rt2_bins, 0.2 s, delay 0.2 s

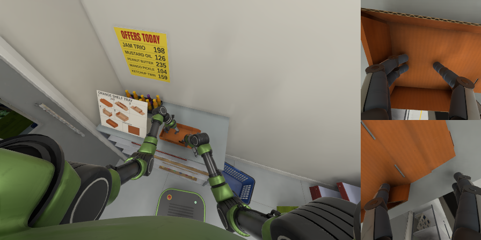R 452 1 25, -2 -3 -100, -56 -83 3, 126, tips 0 -75 146, 12 74 147, -12 73 147. L 568 160 19, 0 0 -100, -14 -99 0, 50, tips 0 34 146, 12 -33 147, -12 -33 147. Base. Camera 101 12 862, 57 9 -81, 16 -99 0

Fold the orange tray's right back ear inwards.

0 133 119 148 128 128 128 0 128 128 128 128 128 128 128 128 128 128 128 128 128 128 128 139 128 128 128 128 128 128 128 128 128 128 128 128
